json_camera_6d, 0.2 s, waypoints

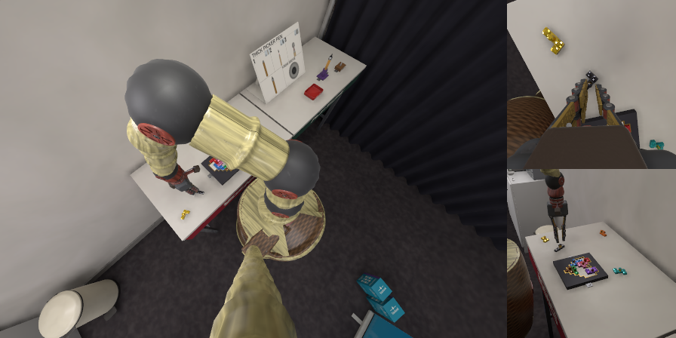R -308 97 852, 1 36 93, -54 -78 31, 17. Camera 892, 0 -37 -93
{"arm": {"position": [-0.308, 0.097, 0.852], "rotation": [-0.840, 0.507, -0.191, -0.542, -0.783, 0.305], "gripper": 0.017}}

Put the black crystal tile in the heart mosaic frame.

{"arm": {"position": [-0.316, 0.107, 0.855], "rotation": [-0.850, 0.490, -0.196, -0.527, -0.790, 0.312], "gripper": 0.017}}
